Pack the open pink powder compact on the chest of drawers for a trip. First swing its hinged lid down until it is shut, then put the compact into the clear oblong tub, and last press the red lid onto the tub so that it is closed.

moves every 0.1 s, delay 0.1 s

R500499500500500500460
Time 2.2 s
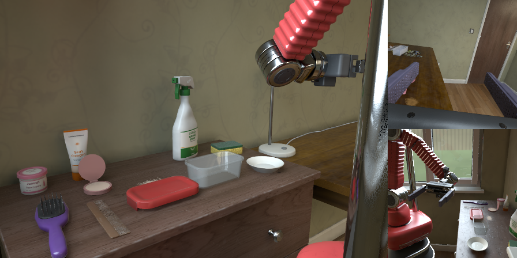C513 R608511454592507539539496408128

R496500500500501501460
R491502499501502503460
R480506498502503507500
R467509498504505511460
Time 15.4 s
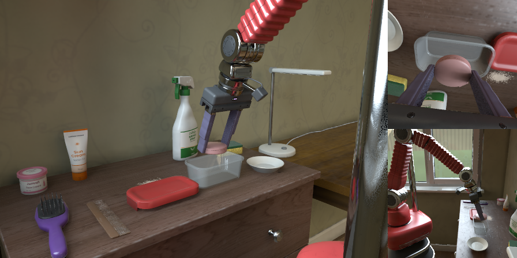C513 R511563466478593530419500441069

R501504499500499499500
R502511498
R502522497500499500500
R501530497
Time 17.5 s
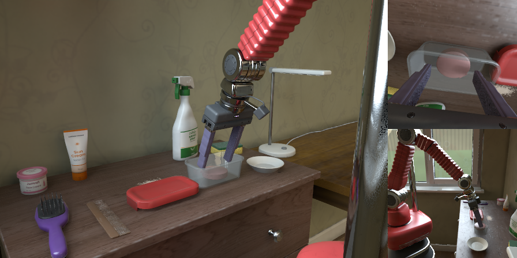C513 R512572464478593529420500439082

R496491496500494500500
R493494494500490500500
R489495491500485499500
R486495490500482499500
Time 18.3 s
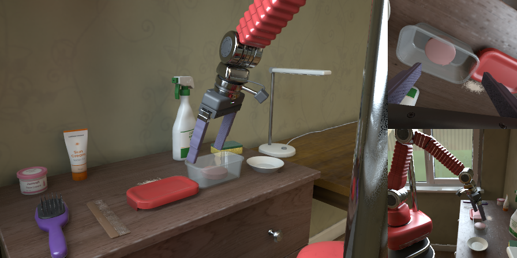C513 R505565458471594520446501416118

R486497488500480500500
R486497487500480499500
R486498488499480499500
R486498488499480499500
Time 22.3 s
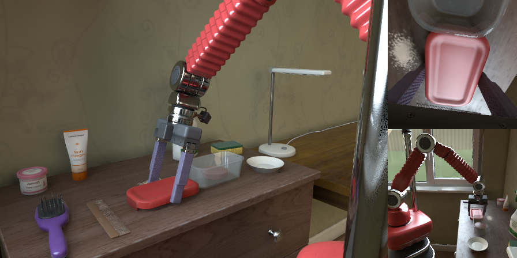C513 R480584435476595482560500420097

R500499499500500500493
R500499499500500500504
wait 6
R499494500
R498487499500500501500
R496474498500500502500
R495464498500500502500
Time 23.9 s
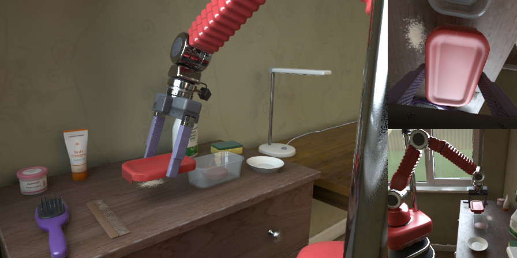C513 R478565435472594482560503420097

R527482514500501504500
R536491518500500503500
R542499521501500503500
R544503522501500503500
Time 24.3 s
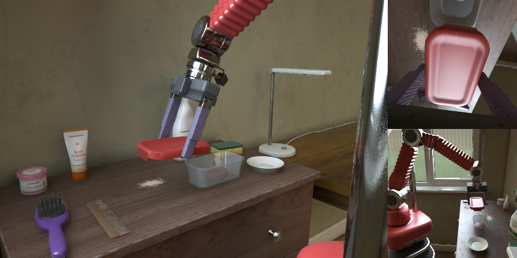C513 R488557440466592482560507420097

R545504523500500503500
R545504523500500503500
R542505521500501503500
R536504518501501502500
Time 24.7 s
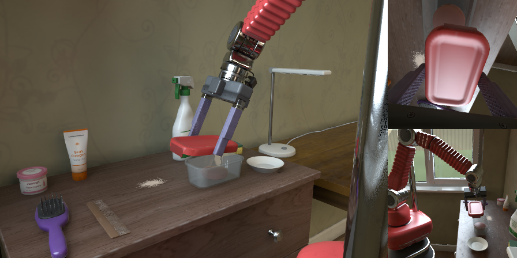C513 R507559450462591483559510420097

R526502513501500501500
R516501507
R507500503500500500500
hold
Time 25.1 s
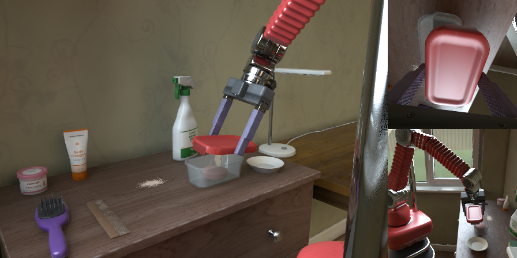C513 R519560456459590484559512420097

hold
hold
hold
R497500504
R494502509
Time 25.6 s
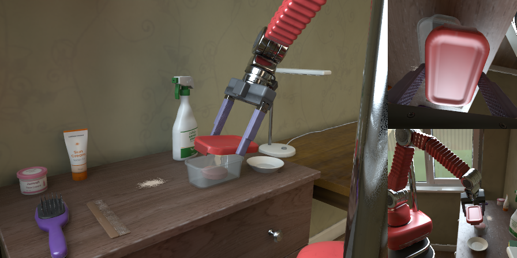C513 R519560456459590484558512420097

R490506514501500499500
R488508517501501499500
R490510514501501500500
R495511508
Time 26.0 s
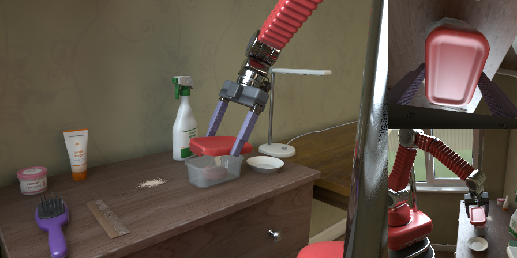C513 R515563461460590484558512420097

R498511503
R499509500
R500506499
R499503499
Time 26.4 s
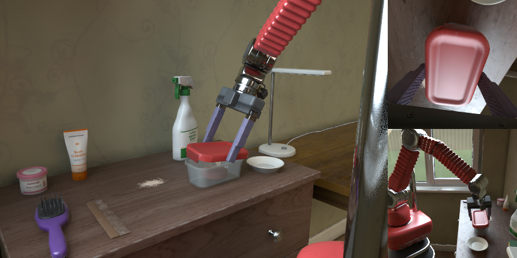C513 R514568463460590485558512419097

R498501498
R496500497501500499500
R496501497503500497500
R498504498504500494500
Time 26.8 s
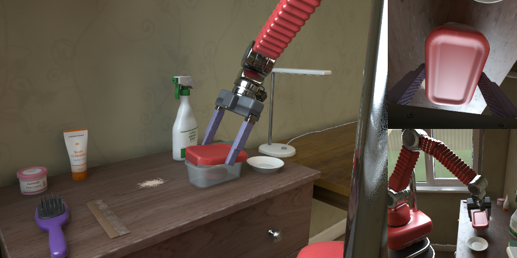C513 R513569463460590485558513420097

R499505499505500493500
R499504500504500493500
R497501502503500496500
R496500504501500498500
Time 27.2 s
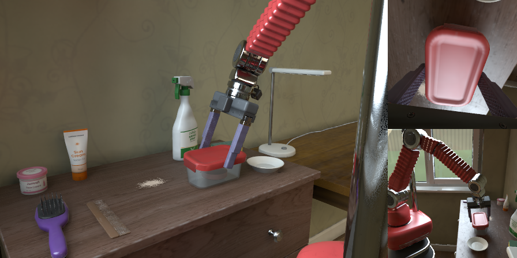C513 R512571462468594491559512420097

R497501503497500498500
R499502502494500496500
R501505501493500495500
R501507500493500494500
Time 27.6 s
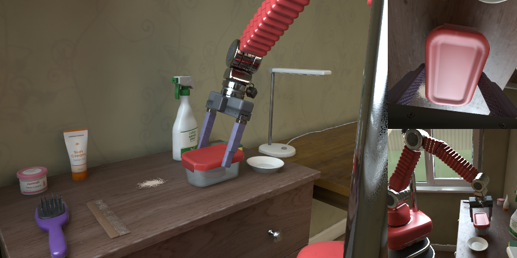C513 R511571464471595489560508420097

R501505500
hold
hold
R500501499499500501510
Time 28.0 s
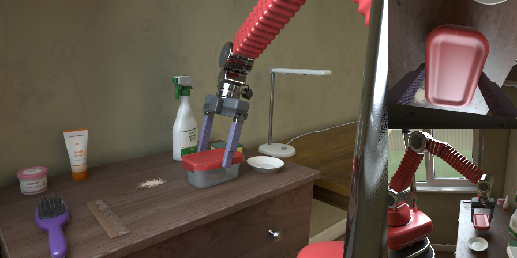C513 R511573464477596483560500420097

hold
hold
hold
hold
hold
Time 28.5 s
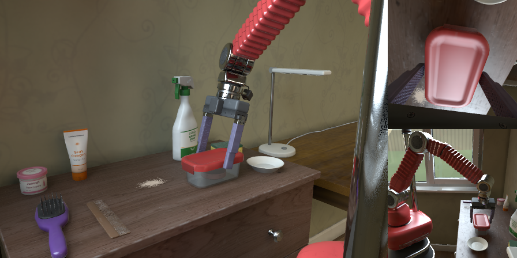C513 R511574464477596483560500420107

hold
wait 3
R499498499
hold
hold
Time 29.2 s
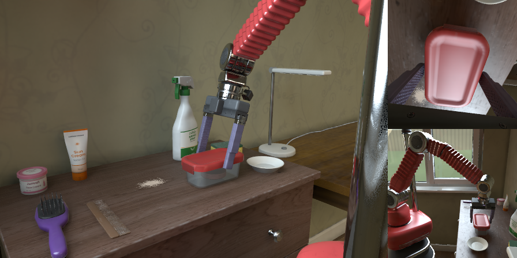C513 R511574464476596483560500420107

hold
R498493498
R496487497
R495483496
R496485496
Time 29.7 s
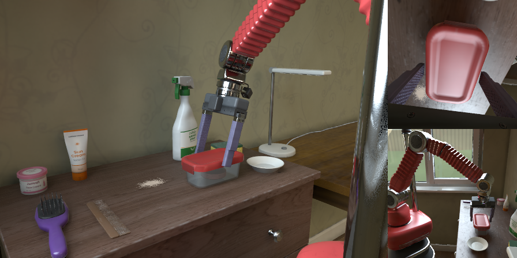C513 R510571463476596483560500420107

R497490497
hold
R500499500
R501499500500500500467
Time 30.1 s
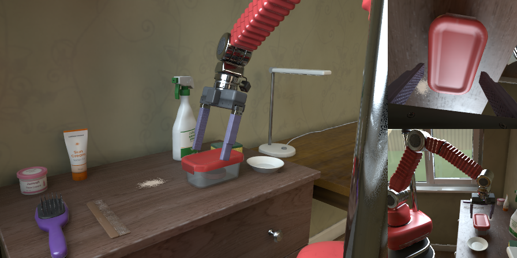C513 R509567462476596483560500420107

hold
hold
hold
hold
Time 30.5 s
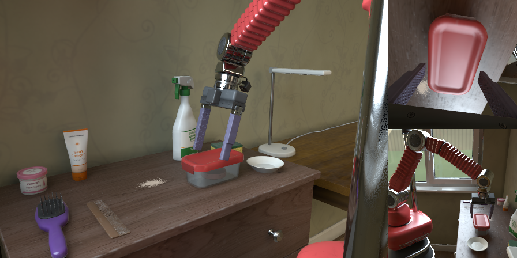C513 R509567462476596483560500420099

hold
hold
hold
hold
R500503500
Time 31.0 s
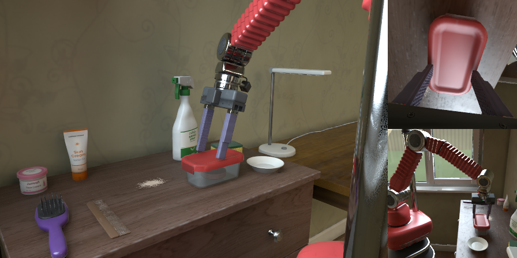C513 R509567462476596483560500420074

R500507500
R500512500
R500517499
R500521499
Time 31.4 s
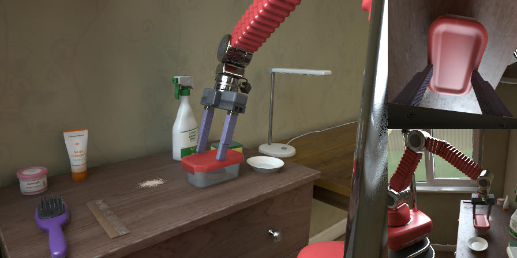C513 R509568462476596483560501420074

R499524499
R499525499
R500500501500500500500
hold
hold
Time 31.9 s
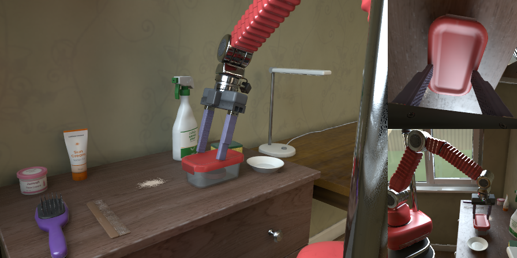C513 R509567463476596483560501420074

R499501499
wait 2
R500499499
R500498499
R500496499500500500540
R500491500500500500540
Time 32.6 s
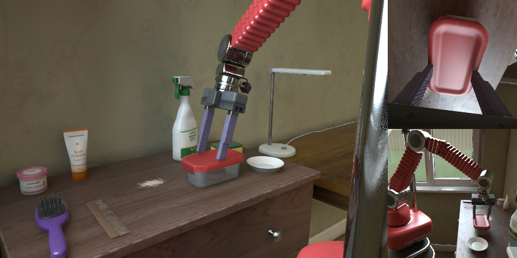C513 R509568463476596483560501420074

R502484501500500500540
R507473505500500500540
R511464509500500500540
R514460511500500500537
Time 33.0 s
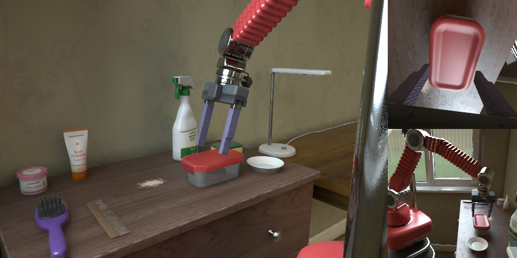C513 R510562463476596483560501420091

R514464510
R510474507
R506484504
hold
